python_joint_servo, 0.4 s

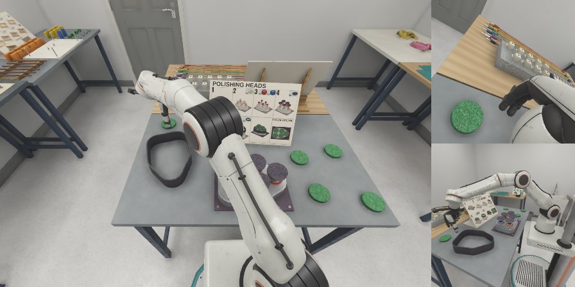R joints -34 45 65 -54 62 54, 753 347 95, -2 -1 -100, 94 -34 -2, 94, tips 21 9 177, 34 124 178, 9 125 178, -14 57 94, -30 55 85. Torso joints 528. Base. Camera 21 156 712, 66 -2 -75, -3 -100 0
arm.servo_j([-0.585, 0.779, 1.139, -0.936, 1.090, 0.951])
arm.gripper.move(0.094)
arm.move_thumb(0.021, 0.009, 0.177)
arm.move_index(0.034, 0.124, 0.178)
arm.move_middle(0.009, 0.125, 0.178)
arm.move_ring(-0.014, 0.057, 0.094)
arm.move_little(-0.030, 0.055, 0.085)
torso.move(0.528)
base.move(0.000, 0.000, 0.000)

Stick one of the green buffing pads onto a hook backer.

arm.servo_j([-0.595, 1.006, 0.837, -0.878, 1.083, 0.818])
arm.gripper.move(0.095)
arm.move_thumb(0.021, 0.008, 0.177)
arm.move_index(0.034, 0.125, 0.178)
arm.move_little(-0.030, 0.055, 0.084)
